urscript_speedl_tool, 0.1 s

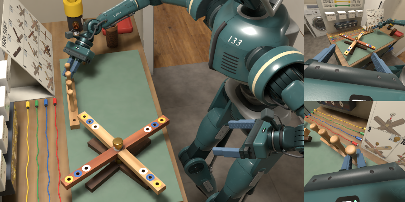R -328 1138 1356, -45 60 -66, -83 0 56, 14. L 190 891 804, -84 39 38, 45 12 88, 110. Base. Camera 1221, 0 69 73, 100 0 0

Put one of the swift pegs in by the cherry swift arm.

speedl(in_tool([0.066, 0.005, -0.061, 0.00, 0.00, 0.00]), a=5) # right
rq_move(254) # right
speedl(in_tool([0.000, 0.000, 0.000, 0.00, 0.00, 0.00]), a=5) # left
rq_move(0) # left
set_base([0.000, 0.000, 0.00])
